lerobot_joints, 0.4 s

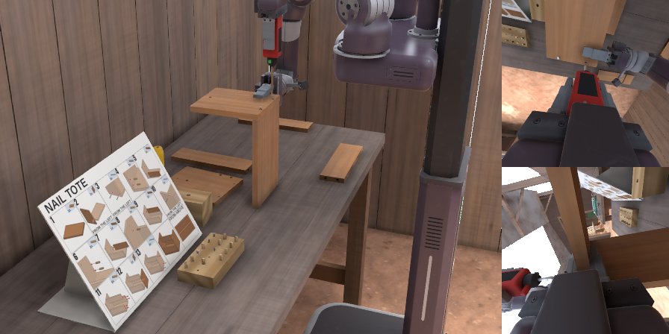R joints -4 63 61 54 -85 -90 92, 361 56 1028, 1 100 1, 0 1 -100, 20. L joints -27 3 28 114 0 36 27, 326 52 1194, -1 0 -100, 0 -100 0, 46. Torso joints 919. Base. Camera -262 1746 1663, 32 -85 -42, -93 -36 0
{"right_j1.pos": -4.2, "right_j2.pos": 63.4, "right_j3.pos": 60.5, "right_j4.pos": 54.1, "right_j5.pos": -85.0, "right_j6.pos": -90.2, "right_j7.pos": 92.3, "right_grip.pos": 22, "left_j1.pos": -27.2, "left_j2.pos": 2.6, "left_j3.pos": 28.3, "left_j4.pos": 114.2, "left_j5.pos": 0.0, "left_j6.pos": 35.5, "left_j7.pos": 27.1, "left_grip.pos": 49, "t1.pos": 919.0, "forward.pos": 0.0, "left.pos": 0.0, "turn_left.pos": 0.0}

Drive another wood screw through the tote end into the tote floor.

{"right_j1.pos": -4.1, "right_j2.pos": 63.7, "right_j3.pos": 60.4, "right_j4.pos": 53.8, "right_j5.pos": -85.0, "right_j6.pos": -90.8, "right_j7.pos": 91.8, "right_grip.pos": 0, "left_j1.pos": -27.2, "left_j2.pos": 3.0, "left_j3.pos": 29.4, "left_j4.pos": 114.5, "left_j5.pos": 0.1, "left_j6.pos": 33.1, "left_j7.pos": 26.5, "left_grip.pos": 38, "t1.pos": 918.2, "forward.pos": 0.0, "left.pos": -0.1, "turn_left.pos": 0.0}
